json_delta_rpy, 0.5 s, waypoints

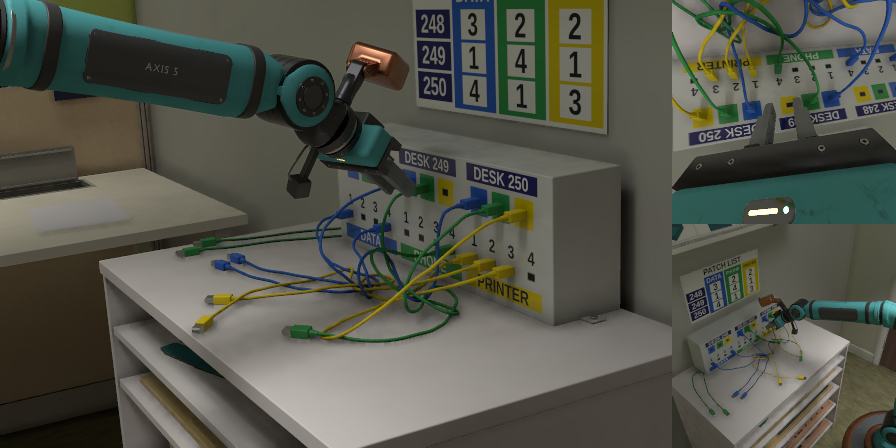R 786 -66 163, 76 -4 -65, 5 100 0, 25. Camera -194 -963 436, 67 70 -24, 71 -70 -6

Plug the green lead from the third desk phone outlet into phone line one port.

{"arm": {"position": {"x": -57.5, "y": -4.8, "z": 49.2}, "rotation": {"roll": 0.1, "pitch": 0.4, "yaw": 35.2}}}
